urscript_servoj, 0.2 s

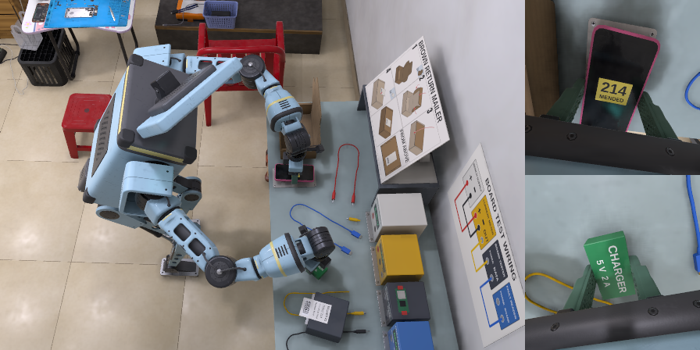R joints 102 51 -57 74 -107 104 -116, 590 -433 39, 0 1 -100, 72 69 0, 44. L joints 129 -3 -102 66 102 -82 64, 544 -70 39, 1 0 -100, -7 -100 0, 69. Torso joints 360. Base. Camera 402 -1023 1679, 1 50 -87, 100 -3 0
servoj([1.7726, 0.8913, -0.9899, 1.2876, -1.8598, 1.8134, -2.0323]) # right
rq_move(153) # right
servoj([2.2439, -0.0607, -1.7726, 1.1555, 1.7796, -1.4331, 1.1175]) # left
rq_move(94) # left
set_torso([0.360])
set_base([0.000, 0.000, 0.0000])

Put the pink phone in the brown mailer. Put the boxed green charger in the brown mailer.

servoj([1.8691, 0.8838, -1.0271, 1.2687, -1.8261, 1.8741, -1.9485]) # right
rq_move(174) # right
servoj([2.2983, -0.0447, -1.7536, 1.1778, 1.8193, -1.4665, 0.9645]) # left
rq_move(116) # left
set_torso([0.359])
set_base([0.000, 0.000, -0.0001])
